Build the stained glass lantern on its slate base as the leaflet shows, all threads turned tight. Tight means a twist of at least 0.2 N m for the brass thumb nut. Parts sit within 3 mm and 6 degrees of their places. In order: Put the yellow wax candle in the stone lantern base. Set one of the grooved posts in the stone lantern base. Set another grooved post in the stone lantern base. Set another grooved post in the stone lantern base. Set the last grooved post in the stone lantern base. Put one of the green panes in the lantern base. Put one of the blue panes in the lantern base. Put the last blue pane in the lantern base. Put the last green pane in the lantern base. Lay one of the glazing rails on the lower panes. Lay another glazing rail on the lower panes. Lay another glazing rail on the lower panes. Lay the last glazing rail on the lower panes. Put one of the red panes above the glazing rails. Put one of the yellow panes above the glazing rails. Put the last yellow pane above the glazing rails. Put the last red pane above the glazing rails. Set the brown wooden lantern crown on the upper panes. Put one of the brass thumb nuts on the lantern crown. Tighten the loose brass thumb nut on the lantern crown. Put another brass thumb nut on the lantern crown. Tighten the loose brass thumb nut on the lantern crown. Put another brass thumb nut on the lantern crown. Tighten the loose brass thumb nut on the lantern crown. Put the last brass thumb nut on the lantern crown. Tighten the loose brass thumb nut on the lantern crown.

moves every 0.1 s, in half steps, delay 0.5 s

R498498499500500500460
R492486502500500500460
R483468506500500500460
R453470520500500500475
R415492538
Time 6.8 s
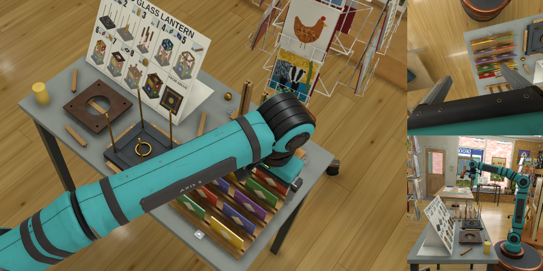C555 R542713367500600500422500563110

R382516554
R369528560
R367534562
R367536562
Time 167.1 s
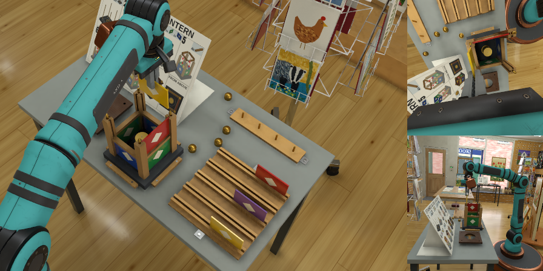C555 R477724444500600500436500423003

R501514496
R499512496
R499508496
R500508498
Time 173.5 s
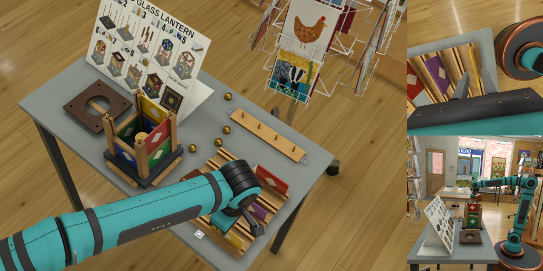C555 R527767365500600500436500423028

hold
R498498500
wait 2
R498518499
R496536499
R496544499
R498534500
R498520500
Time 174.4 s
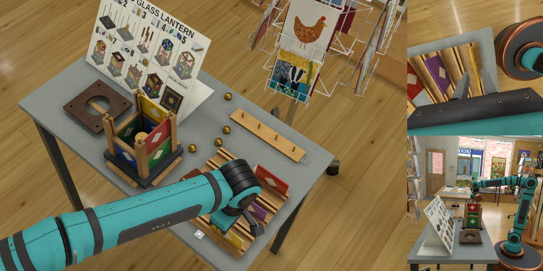C555 R527767366500600500436500423028

hold
hold
hold
R500498498500500500472
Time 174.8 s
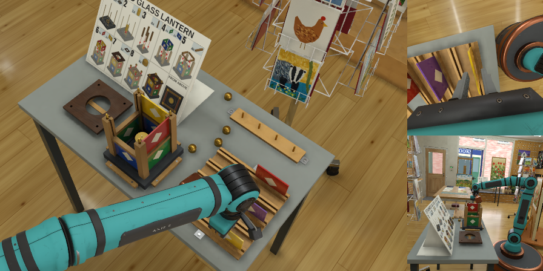C555 R526773366500600500436500423028

hold
hold
hold
hold
hold
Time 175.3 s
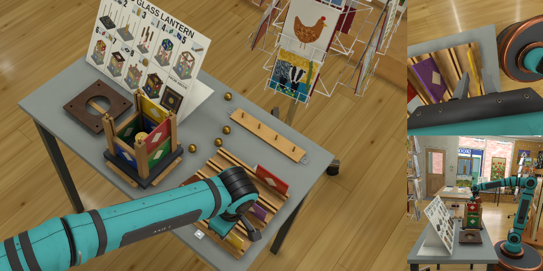C555 R526775366500600500436500423028

R498476500
R498452500
R496414501
R493388504
R481368513
R467364523
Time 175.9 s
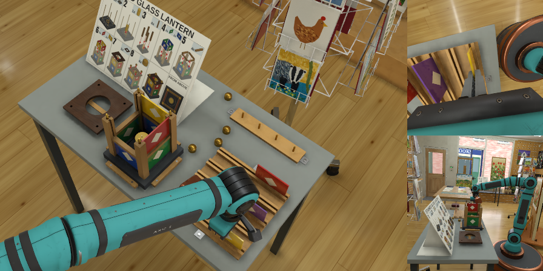C555 R526775366500600500436500423003

R448374538
R433386552
R418406566
R405422573
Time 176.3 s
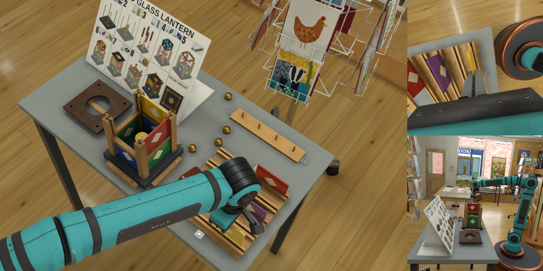C555 R526759366500600500436500423003

R398438579
R393444582
R393450584
R391450585
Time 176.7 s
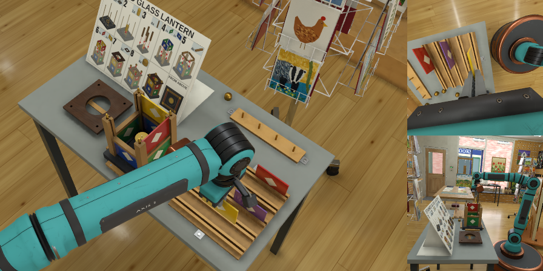C555 R516737374501600500436500423003

R391452585
R391452585
R391452585
R391456585
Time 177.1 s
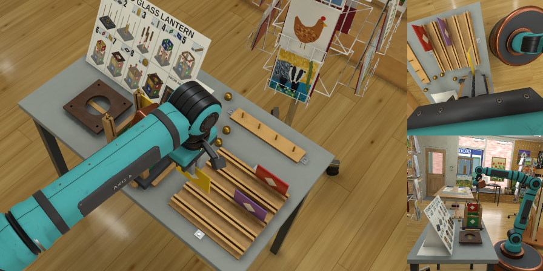C555 R498725388501600499436500423003

R395476582
R402502576
R429538555
R462562530
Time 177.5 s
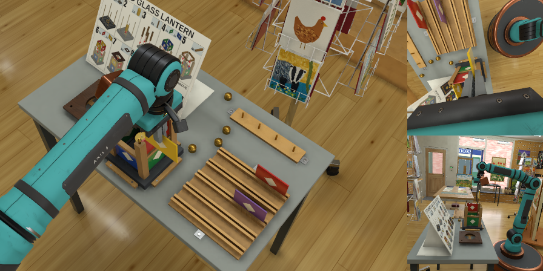C555 R479716404501600500436500423003

R487568507
R496556499
R498534499
hold
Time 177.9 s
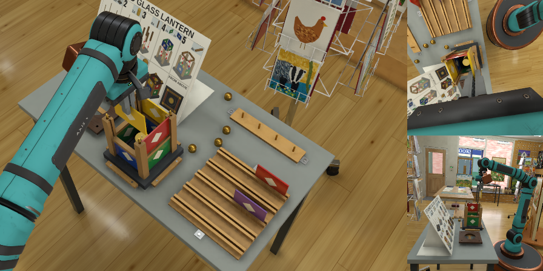C555 R461713419501600500436500423003

hold
hold
hold
hold
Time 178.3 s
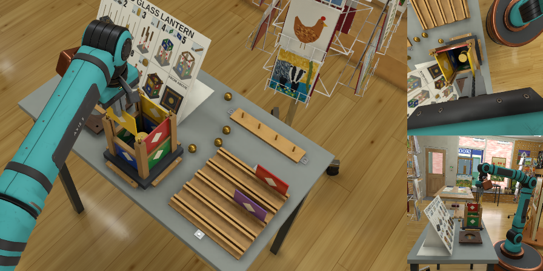C555 R458724421500600500436500423003

hold
R501498498
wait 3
R497504497
R498510499
R500512498
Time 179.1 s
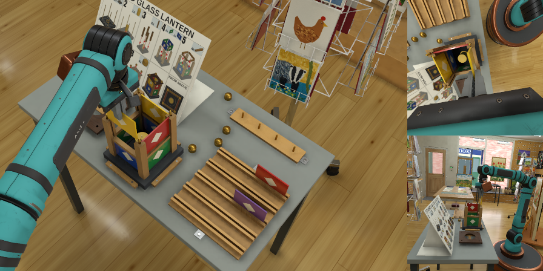C555 R458726421500600500436500423003

R500510498
R500508498
R499508496
R500504498
hold
